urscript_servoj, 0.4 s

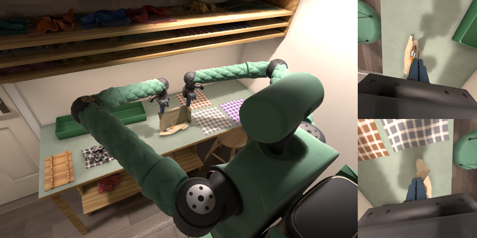R joints 96 46 -106 103 91 -77 -29, 786 -225 197, 0 0 -100, -100 9 0, 2. L joints 96 22 -108 92 95 -74 -26, 807 -29 197, 0 0 -100, 100 -9 0, 2. Torso joints 706. Base. Camera -77 426 1045, 61 -41 -68, -52 -85 4
servoj([1.6717, 0.8012, -1.8584, 1.7937, 1.5833, -1.3419, -0.4986]) # right
rq_move(251) # right
servoj([1.6839, 0.3774, -1.8782, 1.6057, 1.6590, -1.2987, -0.4609]) # left
rq_move(251) # left
set_torso([0.706])
set_base([0.000, 0.000, 0.0000])

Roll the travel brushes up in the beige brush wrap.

servoj([1.6481, 0.7632, -1.8429, 1.6913, 1.5922, -1.3435, -0.5617]) # right
rq_move(255) # right
servoj([1.6569, 0.3427, -1.8634, 1.4950, 1.6642, -1.3111, -0.5331]) # left
rq_move(255) # left
set_base([0.000, 0.000, 0.0004])
